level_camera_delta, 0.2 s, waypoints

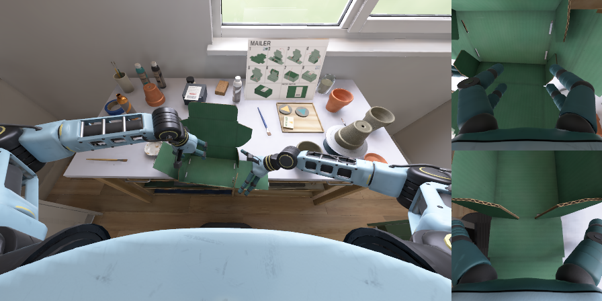R 72 622 256, -66 75 7, 11 0 99, 112, tips 19 -94 113, 19 93 114, -19 94 113, -19 -94 113. L -128 517 295, 11 98 18, -99 9 13, 70, tips 19 43 131, 19 -43 131, -19 -43 131, -19 43 131. Base. Head 1 59. Camera 1395, 0 86 51, 100 0 0

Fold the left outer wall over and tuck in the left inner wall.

R500500500i500501499m500500499r500500499 L526551512504498509501t500501500i500500500m500500500r500501500 B500500500
